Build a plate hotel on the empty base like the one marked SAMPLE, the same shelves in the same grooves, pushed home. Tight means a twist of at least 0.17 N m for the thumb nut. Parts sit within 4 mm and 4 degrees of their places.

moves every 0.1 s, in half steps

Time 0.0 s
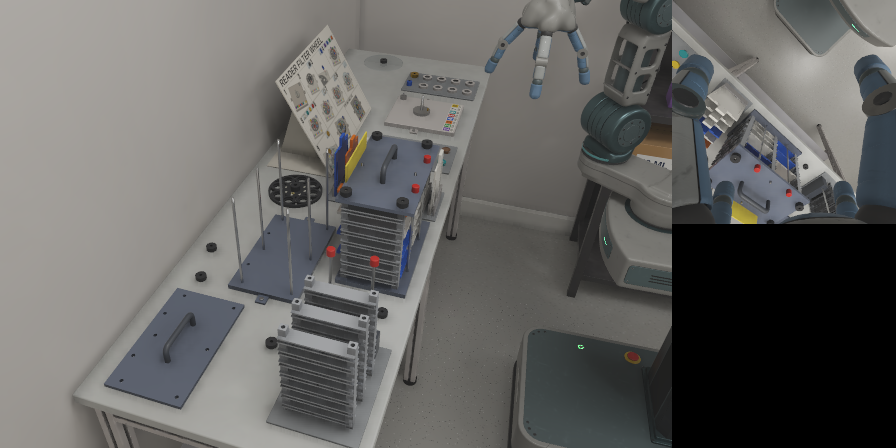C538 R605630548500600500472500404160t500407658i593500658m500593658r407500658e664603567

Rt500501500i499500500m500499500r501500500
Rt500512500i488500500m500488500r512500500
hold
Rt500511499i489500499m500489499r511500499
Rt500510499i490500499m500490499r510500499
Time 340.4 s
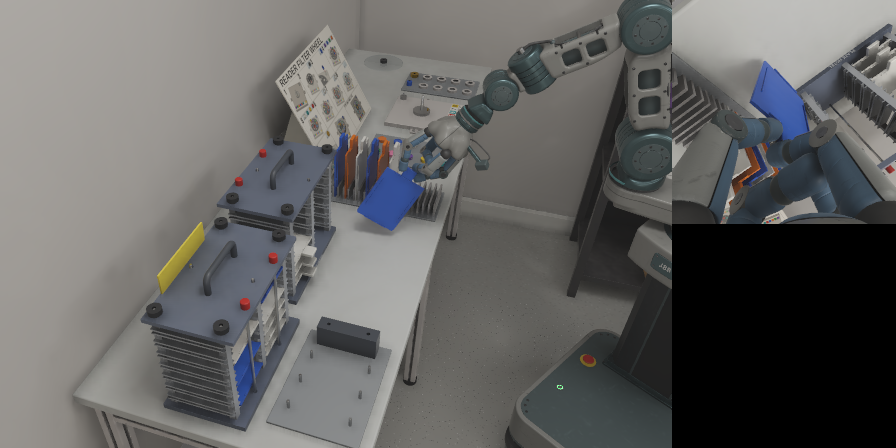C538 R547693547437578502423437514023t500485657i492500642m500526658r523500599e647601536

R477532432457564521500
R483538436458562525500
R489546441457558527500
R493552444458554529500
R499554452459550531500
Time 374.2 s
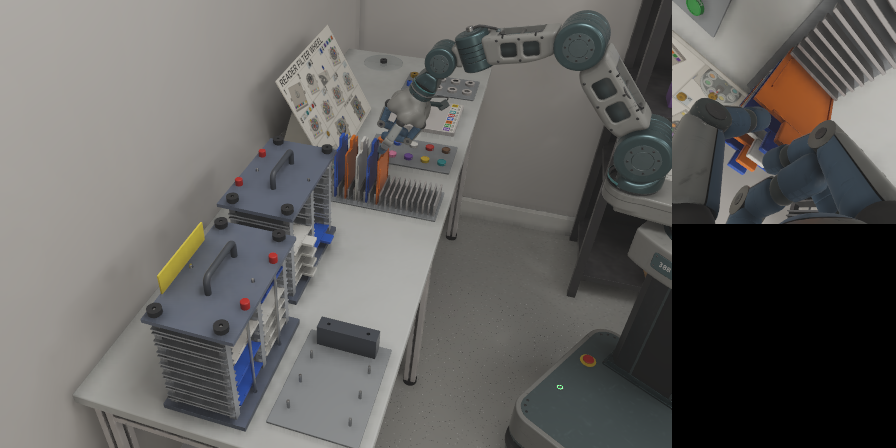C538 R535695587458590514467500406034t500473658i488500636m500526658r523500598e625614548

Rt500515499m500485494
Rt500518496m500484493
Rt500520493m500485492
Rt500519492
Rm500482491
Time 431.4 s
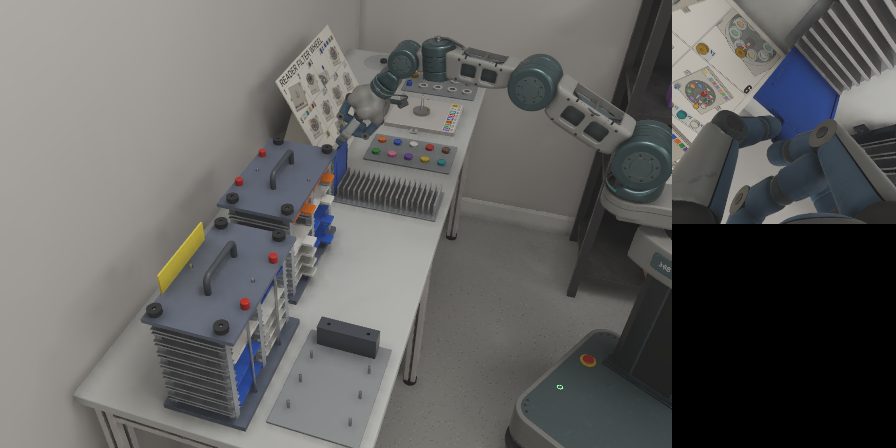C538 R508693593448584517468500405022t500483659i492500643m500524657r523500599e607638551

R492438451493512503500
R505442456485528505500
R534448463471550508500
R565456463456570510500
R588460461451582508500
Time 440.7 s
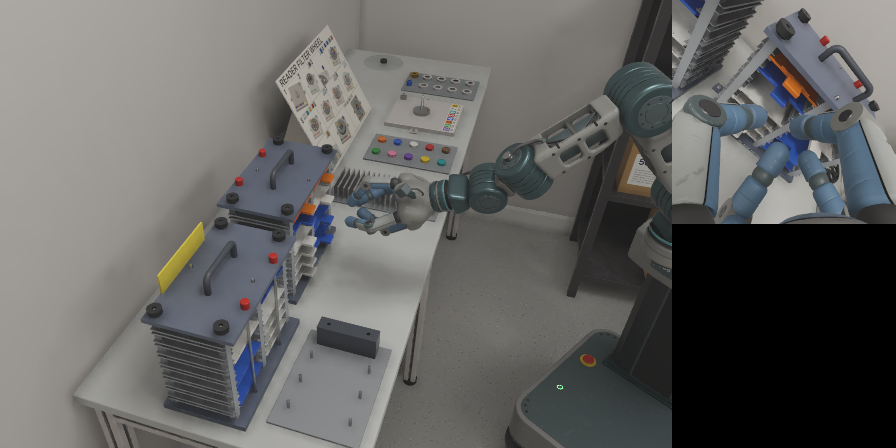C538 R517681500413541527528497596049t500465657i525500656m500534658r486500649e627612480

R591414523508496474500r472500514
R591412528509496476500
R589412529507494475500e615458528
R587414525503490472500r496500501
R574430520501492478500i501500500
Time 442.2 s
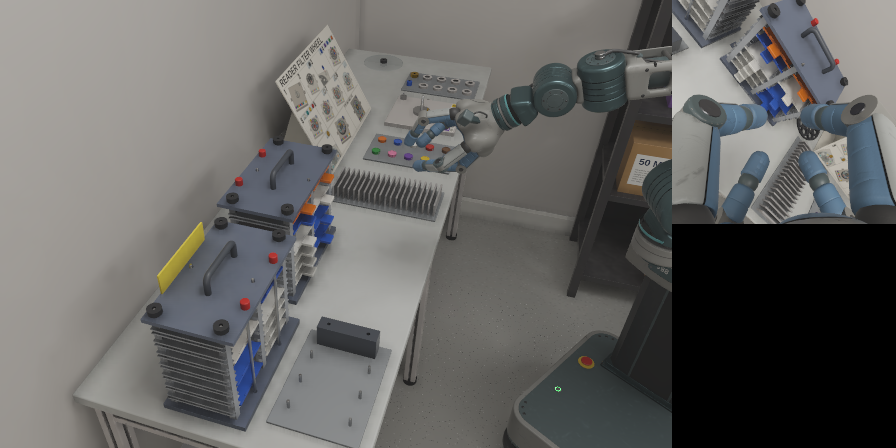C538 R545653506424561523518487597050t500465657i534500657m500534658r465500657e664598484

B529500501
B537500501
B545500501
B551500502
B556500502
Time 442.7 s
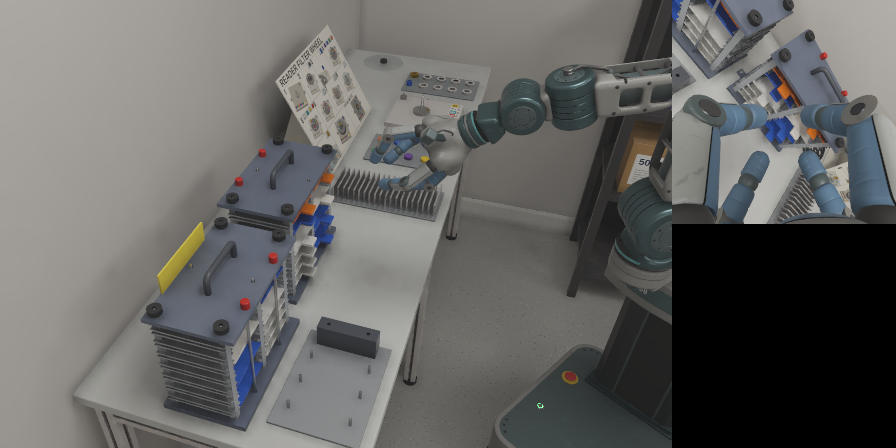C538 R525653489424561522518486597050t500465657i534500657m500534658r465500657e647598470

B561500502
B565500501
B567500501
B567500501
R500500500 B567500501
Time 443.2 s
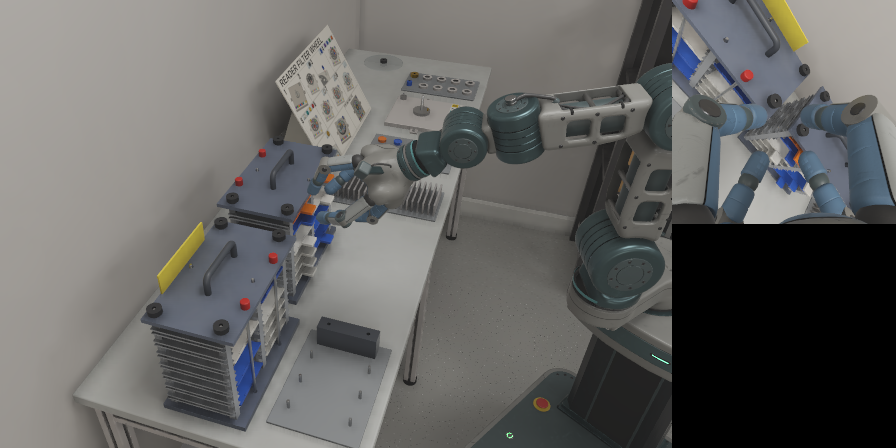C538 R498653464424561522517486598050t500465657i534500657m500534658r465500657e620598446

B566500501
B564500502
B561500502
B556500501
B550500501
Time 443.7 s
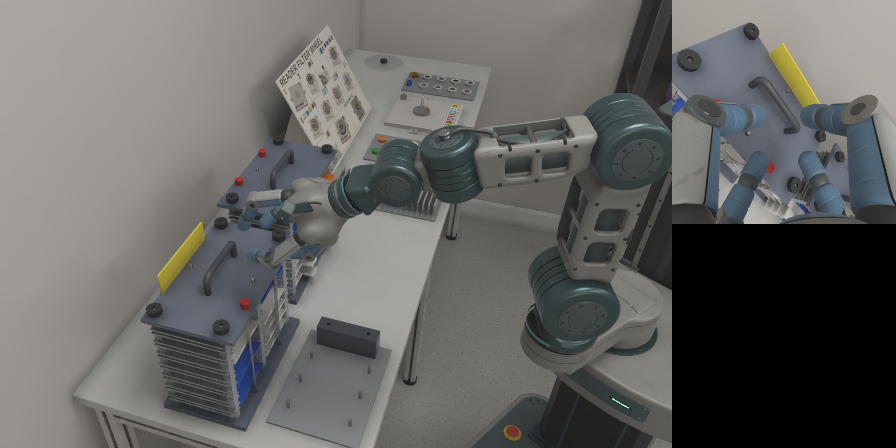C538 R472653440424561522517486598050t500465657i534500657m500534658r465500657e594598423

B543500501
B536500500
B528500500
B520500500
B512500500
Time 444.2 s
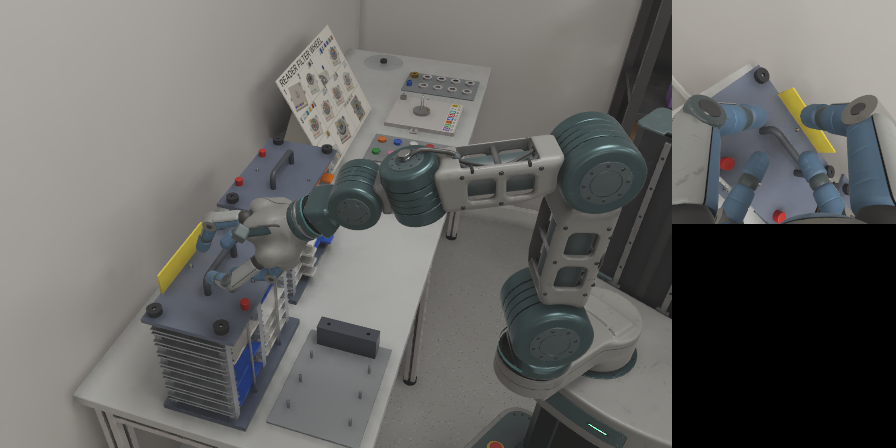C538 R460653429424561522517486598050t500465657i534500657m500534658r465500657e580598410

hold
hold
hold
hold
hold
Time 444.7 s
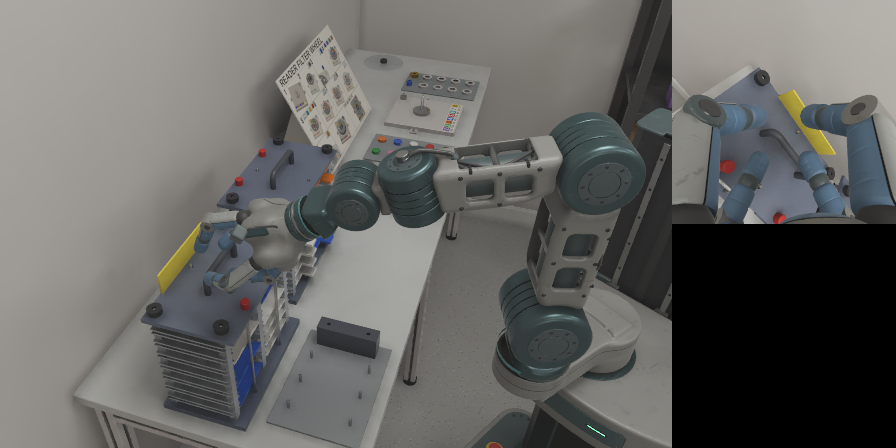C538 R460653429424561522517486598050t500465657i534500657m500534658r465500657e579598409

hold
R492500521501496488500
R484498542504488474500
R477488552507472462500
R479476546510458454500
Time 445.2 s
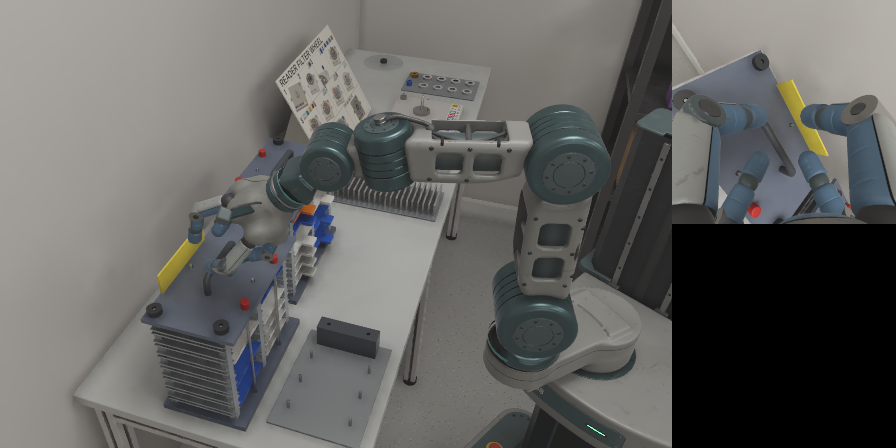C538 R457653436433572516504482598050t500465657i535500657m500534658r465500657e572598415

R482474543513448451500
R484482542513446451500
R486496539509460450500
R491510528503478448500
R492518517500492450500
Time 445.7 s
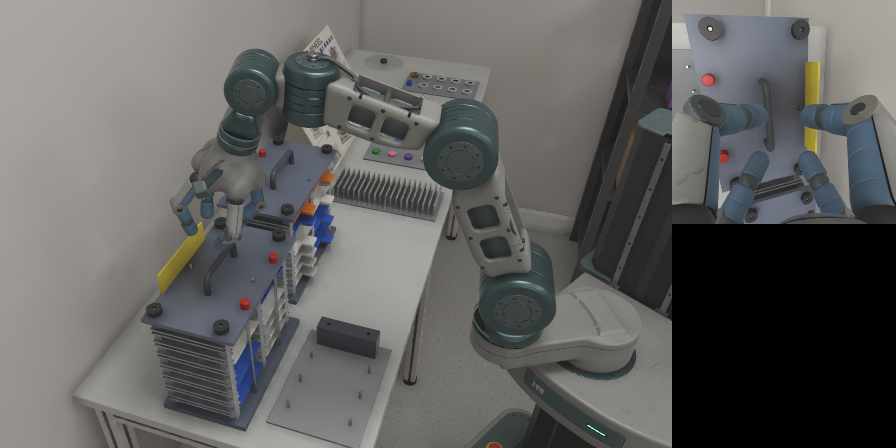C538 R455651446473596503459485590050t500465657i535500657m500534658r465500657e545604431

R493526514498498455500
R495534513497498462500
R498542505495496469500
R500542500496498480500
R501538497
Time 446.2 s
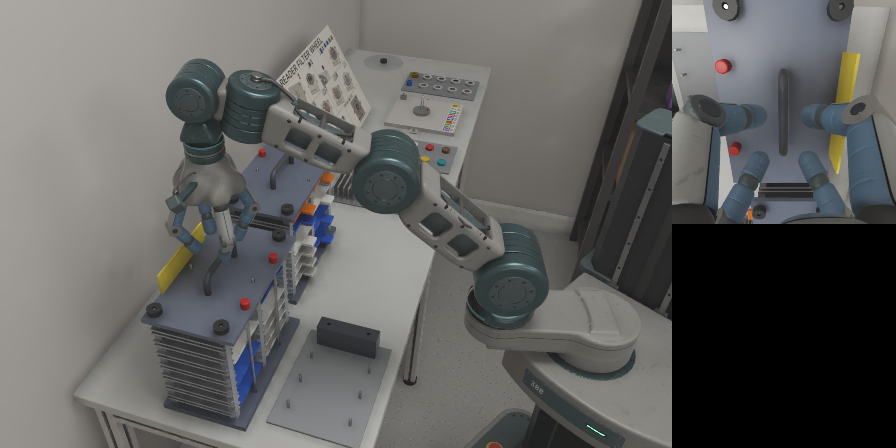C538 R455659448499600500455500589050t500465657i535500657m500534658r465500657e522621441

R502522499499500498500
hold
R498500501
hold
hold
hold
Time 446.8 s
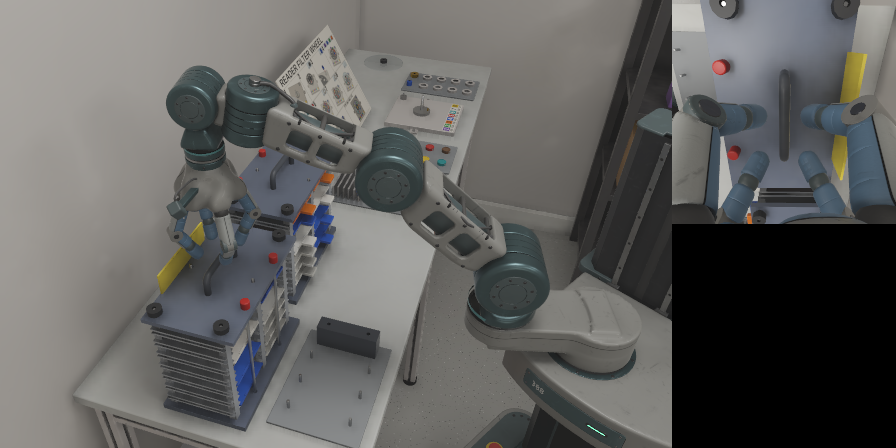C538 R455662448500600500455500589050t500465657i535500657m500534658r465500657e522621440

hold
hold
R499500498
hold
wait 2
R499516498
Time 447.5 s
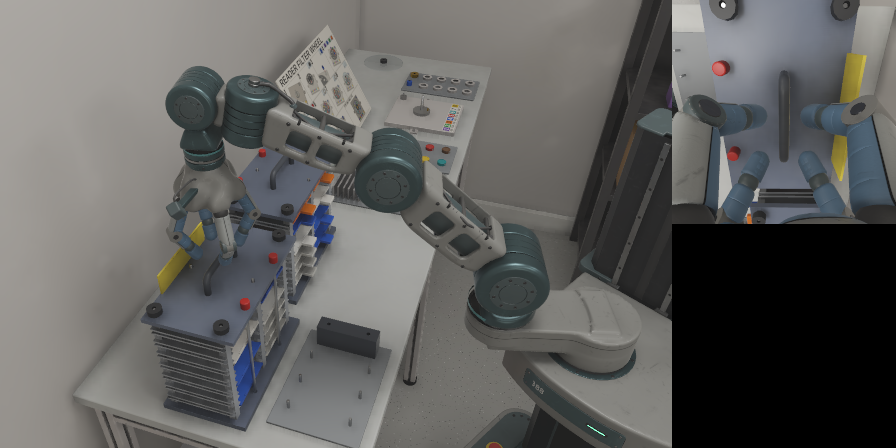C538 R454662448500600500455500589050t500465657i535500657m500534658r465500657e522621440

R501534497
R502540499
R500536500
R500522500
hold
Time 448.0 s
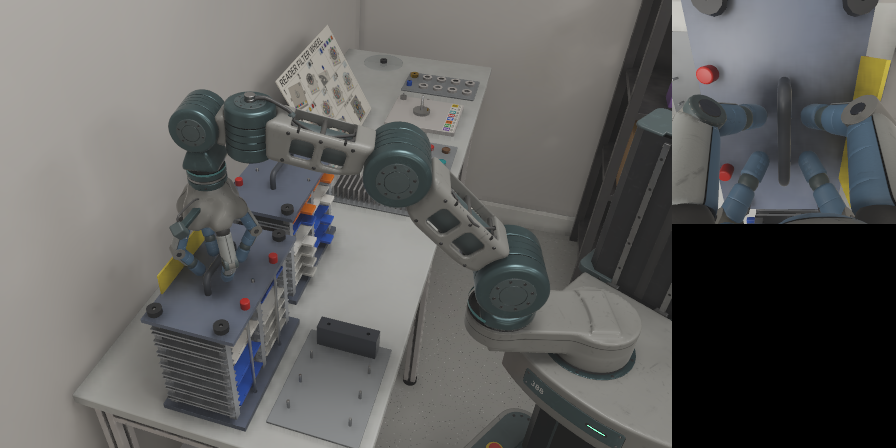C538 R455671448500600500455500589050t500465657i535500657m500534658r465500657e525618439

hold
hold
Rt500504500i495500500m500495500r505500500
hold
R500500500t500504500i495500500m500495500r505500500
Rt500504500i495500500m500495500r505500500
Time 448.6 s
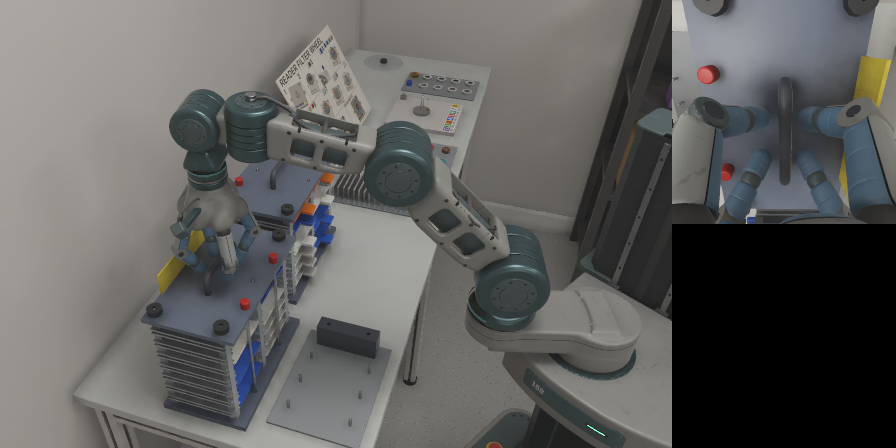C538 R455670448500600500455500589043t500469657i531500657m500530658r469500657e525617439

Rt500504500i495500500m500495500r505500500
Rt500504500i495500500m500495500r505500500
Rt500504500i495500500m500495500r505500500
Rt500504500i495500500m500495500r505500500
Rt500504500i495500500m500495500r505500500
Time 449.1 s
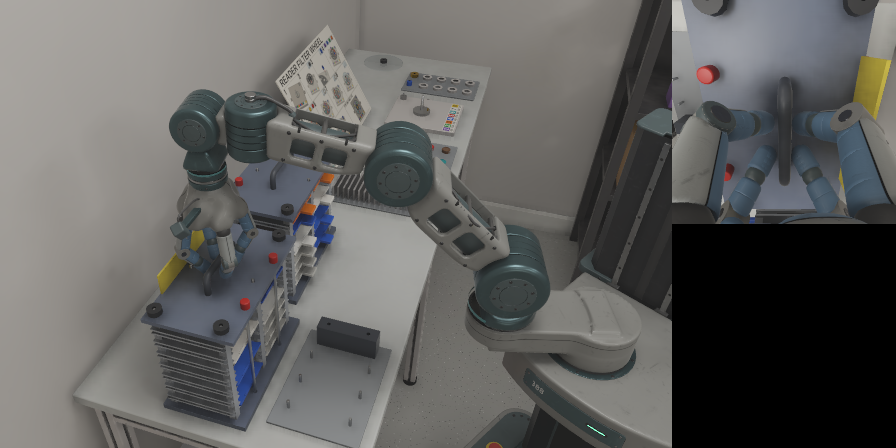C538 R455670448500600500455500589029t500475657i523500657m500523658r477500657e525617439

Rt500505500i495500500m500495500r505500500
Rt500505500i495500500m500495500r505500500
Rt500505500i495500500m500495500r505500500
Rt500505500i499500500m500497500r505500500
Rt500505500m500500499r501500499
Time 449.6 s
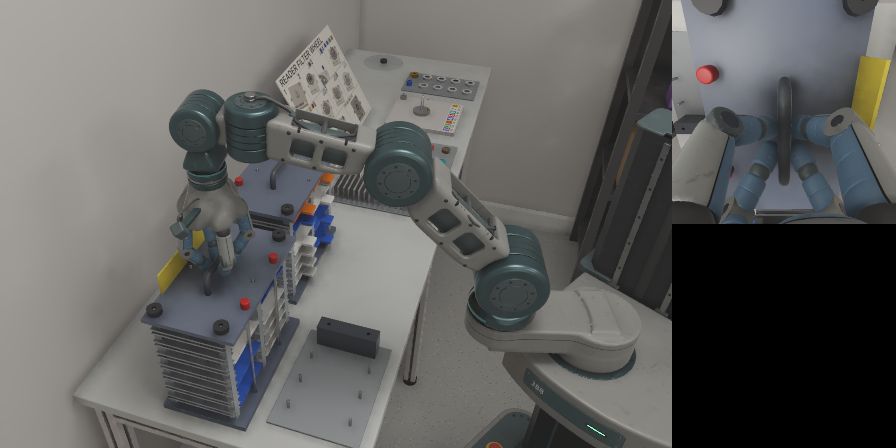C538 R455670448500600500455500589017t500482658i518500658m500518658r483500658e525617439

Rt500504498i491500496m500491496r508500496
Rt500513491i474500485m500475485r523500486
Rt500518489i468500480m500468480r530500481
Rt500517490i471500481m500471481r528500482
R500490500t500515491i474500483m500474483r526500483
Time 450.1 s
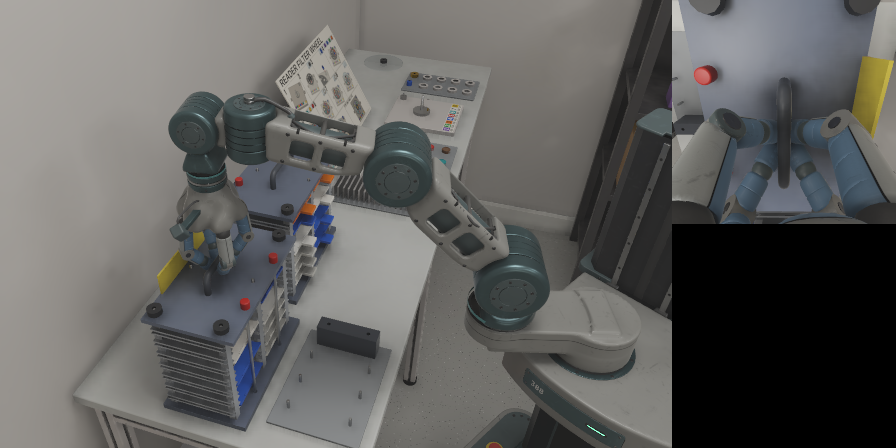C538 R455671448500600500455500589008t500486655i513500656m500513656r487500656e525617439

R500472500t500517490i471500480m500471480r529500480
R500452500t500520487i468500476m500467476r532500476
R504428500501500502500t500523485i464500472m500463471r536500472
R511414500
R519402498t500522485
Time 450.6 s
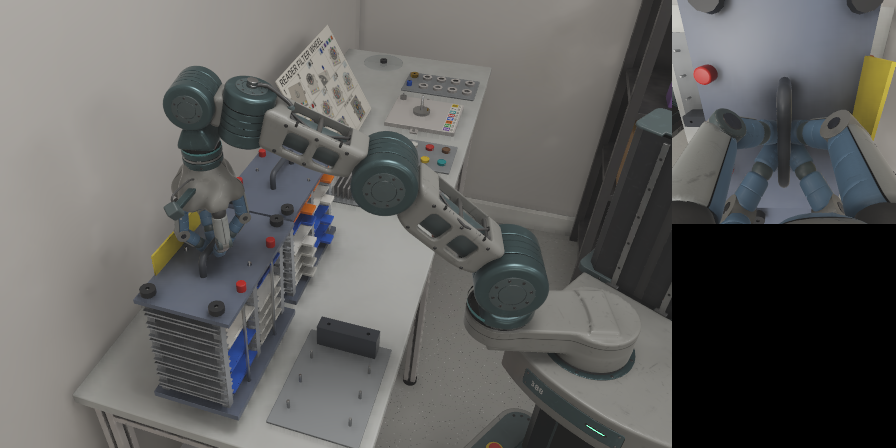C538 R454660447500600500455500589007t500487655i513500656m500513656r487500656e521622440

R528416494e494508501
R543436488e533474486
R556464482e566448476
R567468477e588432472
R582478473e599434472
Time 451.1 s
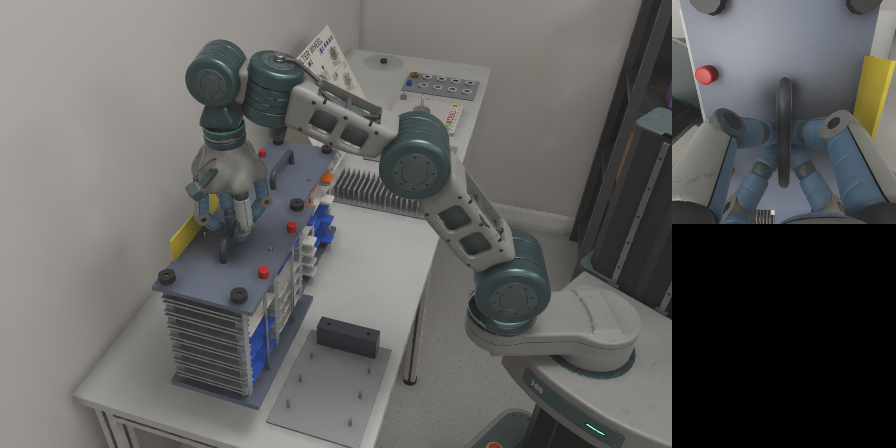C538 R466651443500600500455500589007t500487655i513500656m500513656r487500656e531612436

R591480469e604442474
R593476468
R593470472
R590470476
R584472483
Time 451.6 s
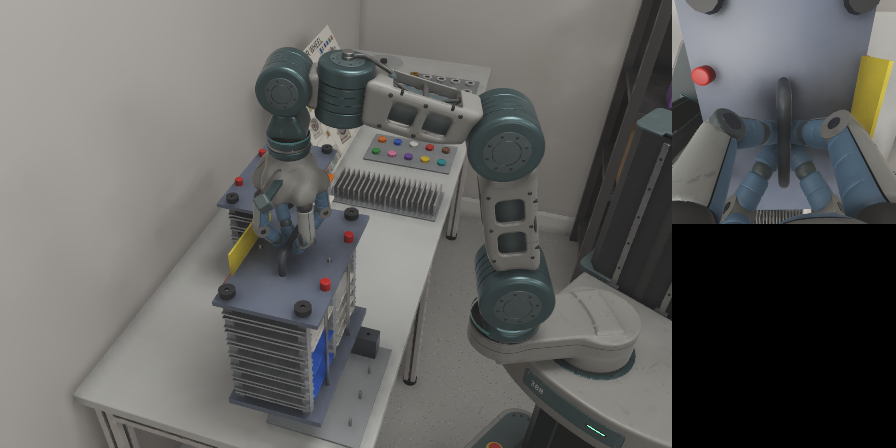C538 R487650436500600500455500589007t500487655i513500656m500513656r487500656e557599429

R577472492
R569474509
R562474527
R556476548
R547478567
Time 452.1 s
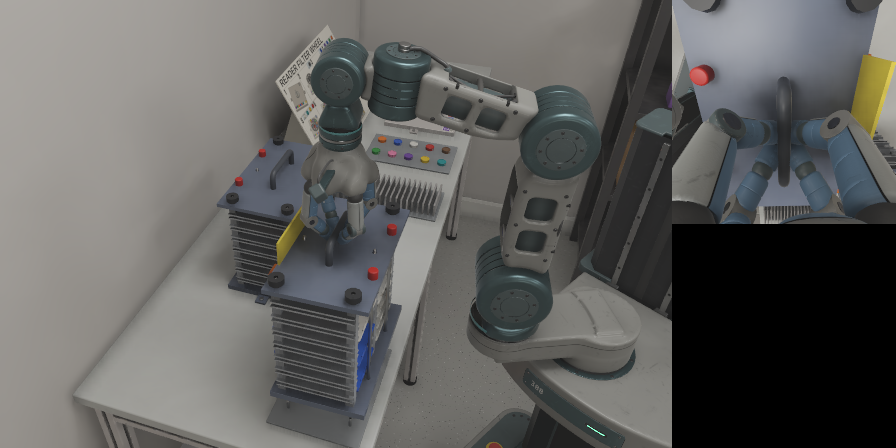C538 R506648441500600500455500589007t500487655i513500656m500513656r487500656e574598428

R541480583
R534482592
R533482595
R534482597
R534482597
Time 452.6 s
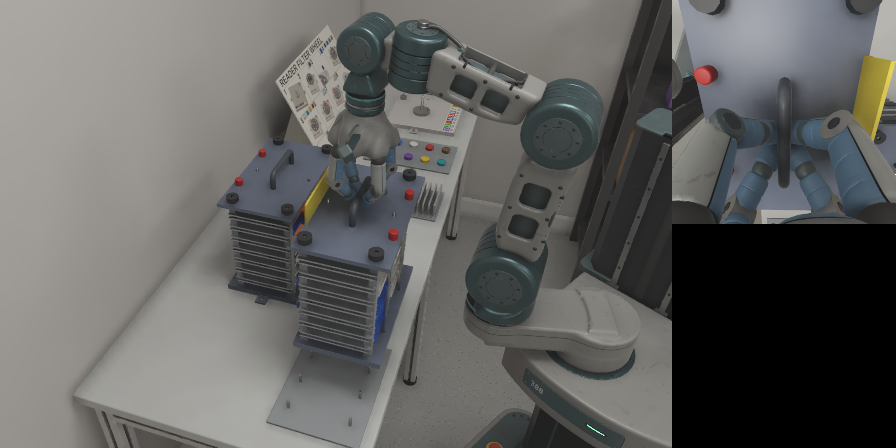C538 R515648466500600500455500589007t500487655i513500656m500513656r487500656e578598434

R531482596
R530482594
R531484596
R533486595
R531490596
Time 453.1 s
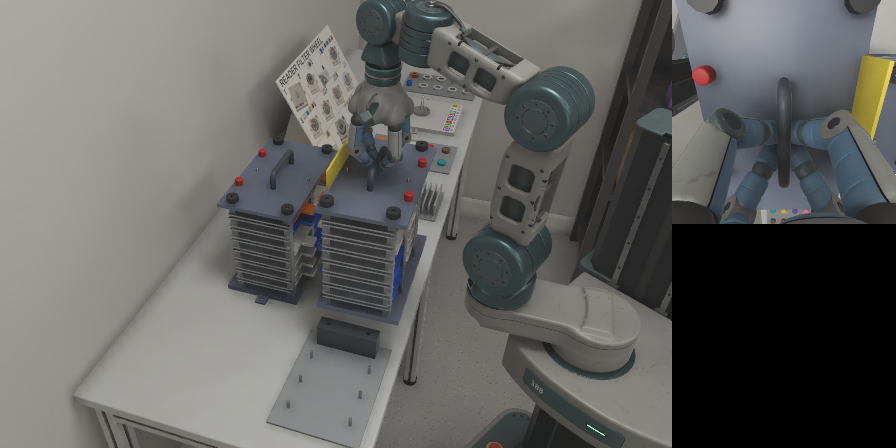C538 R523648492500600500455501589007t500487655i513500656m500513656r487500656e577598444

R529494592
R527498586
R525504583
R525508581
R524510579e498504555
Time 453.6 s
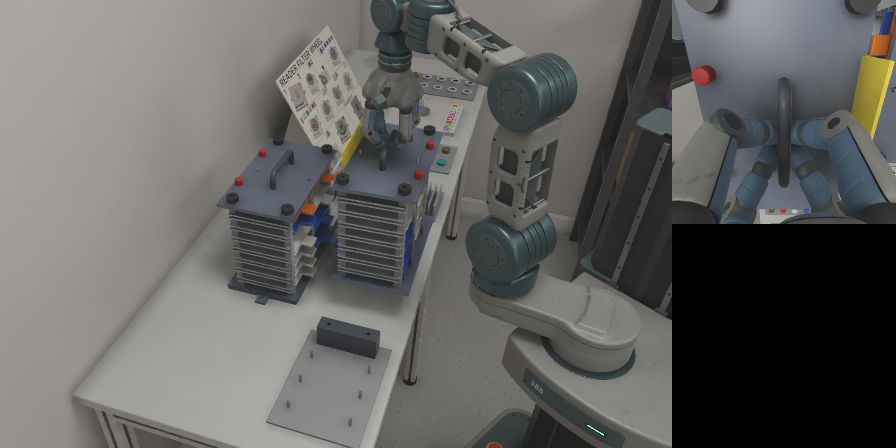C538 R530653515500600500455501589007t500487655i513500656m500513656r487500656e574598457

R522510575
R518510566
R514516546
R507524525
R503526507
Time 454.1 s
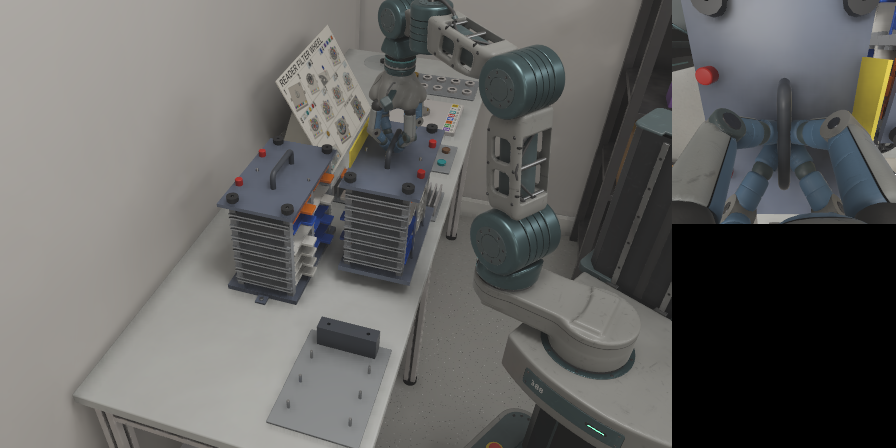C538 R534663529500600500455500589007t500487655i513500656m500512656r488500656e573599468

R500522496
R501512493
R502504495
R501500497
R502500499
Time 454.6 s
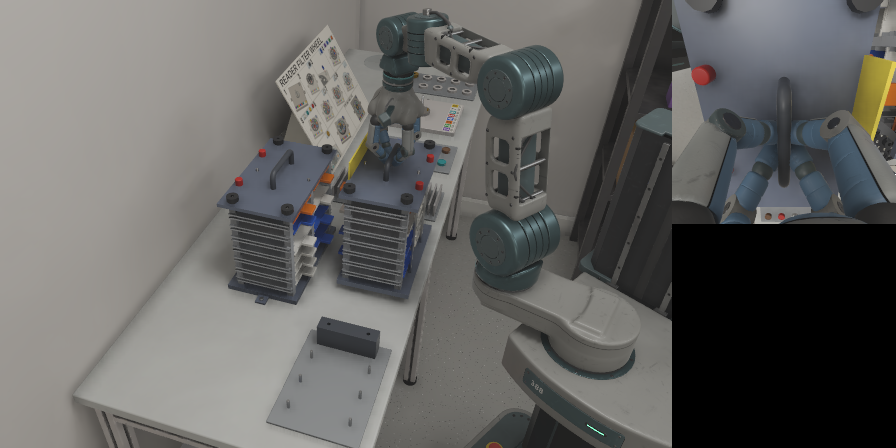C538 R533670528500600500455500589007t500487655i513500656m500512656r488500656e572599468

R504500498
R503498497
R503490497
hold
hold
R502484499
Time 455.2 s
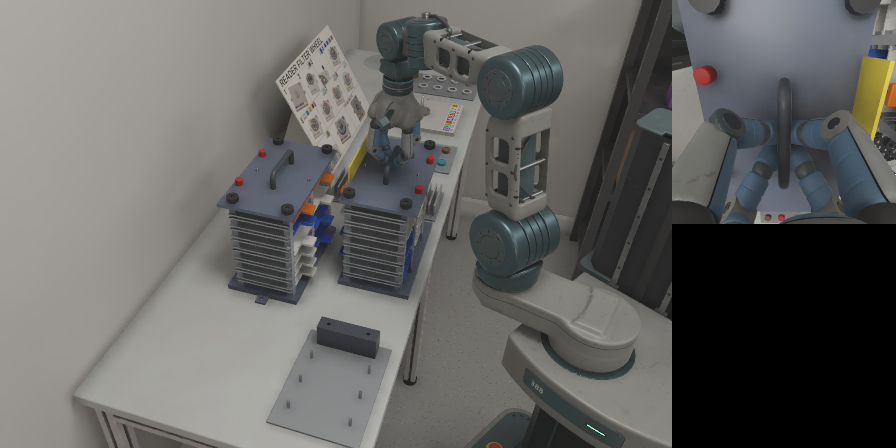C538 R533671529500600500455500589006t500487655i513500656m500512656r488500656e572599467

hold
hold
hold
R501500497t500514492i476500484m500475484r524500484
R501502497t500504498i494500497m500494497r506500497
R502502495t500498500i502500500m500502500r498500500
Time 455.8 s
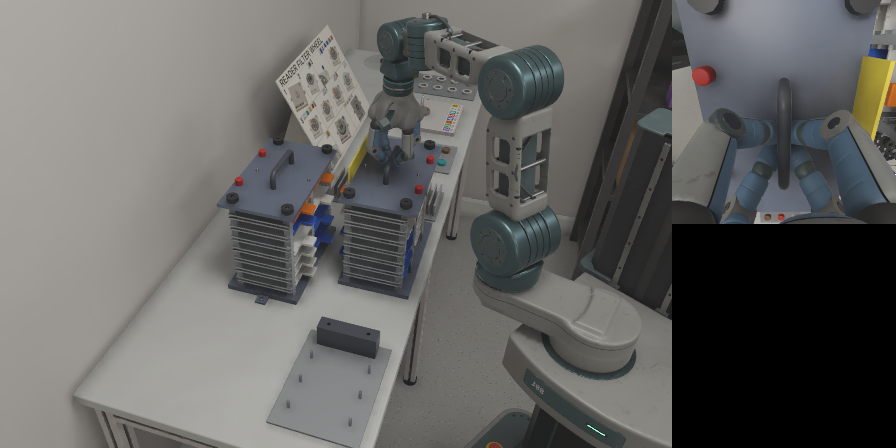C538 R533672529500600501455499589007t500486655i513500656m500513656r487500656e572599468

Rt500496500i504500500m500504500r496500500
Rt500493500i508500500m500509500r491500500
Rt500482502i518500501m500519501r481500501
Rt500485502i520500500m500520500r484500501
Ri512500501m500511501
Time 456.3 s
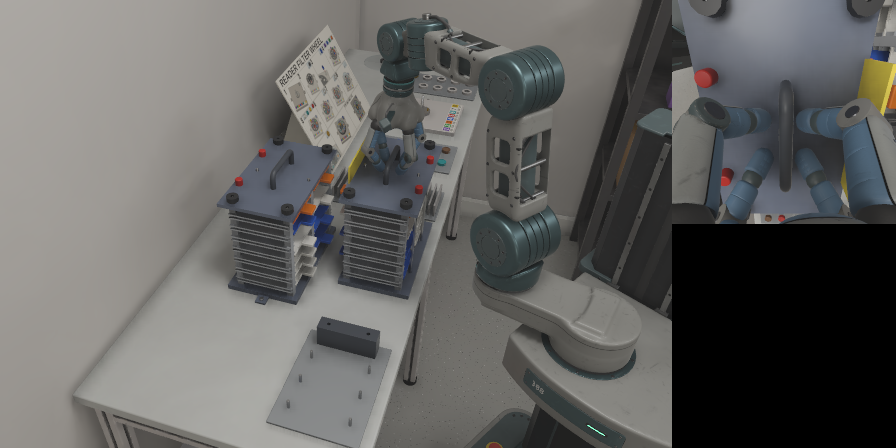C538 R533672528500600500455500589044t500469656i532500657m500532657r470500657e572599467

R500500500t500498501i504500501r496500501
Rt500500501i499500501m500499501
Rm500499500
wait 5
R500492500
R500472500
R500454500
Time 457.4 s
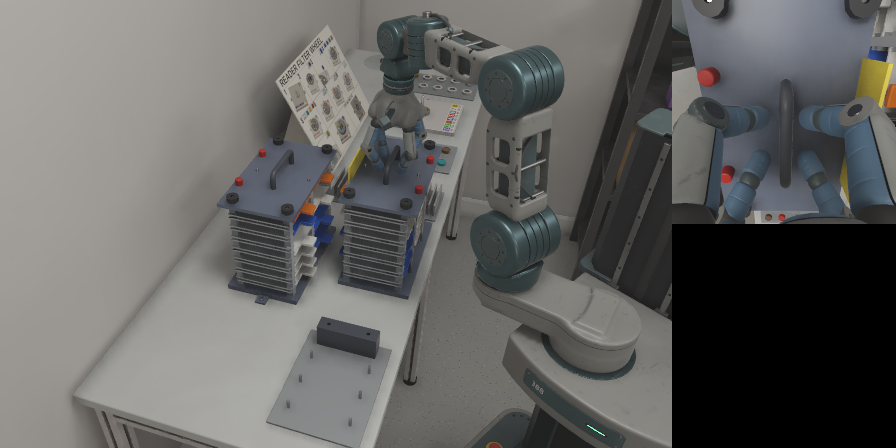C538 R533669528500600500455500589045t500468658i532500658m500532657r468500658e572599467

R500448500
R500456500
R500474500
hold
hold
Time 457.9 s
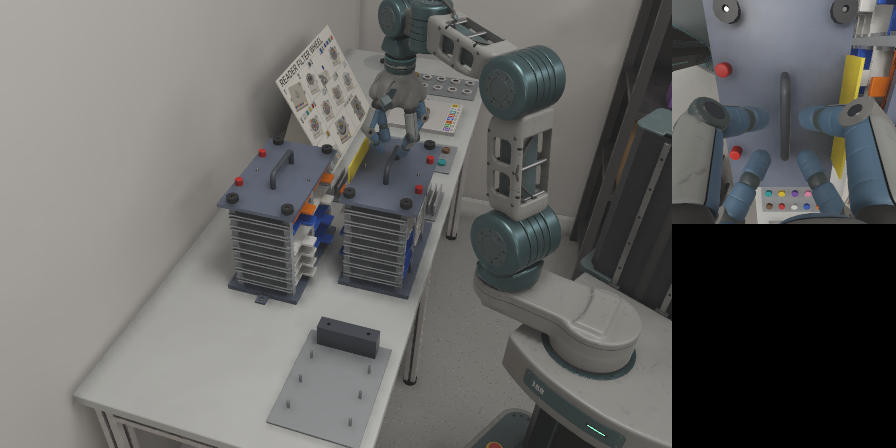C538 R533661528500600500455500589045t500468658i532500658m500532657r468500658e572599467

hold
hold
hold
R503500501
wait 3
R500480500t500492500i507500500m500507500r493500500
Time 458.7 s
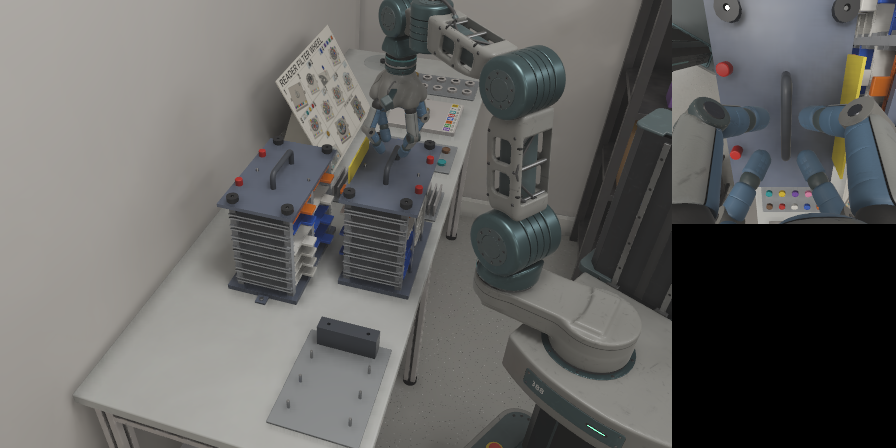C538 R534661528500600500455500589045t500468658i532500658m500532657r468500658e572599467

R501460497
R514454487e525496498
R530458474m500503500e537494486
R547462462
R551466451
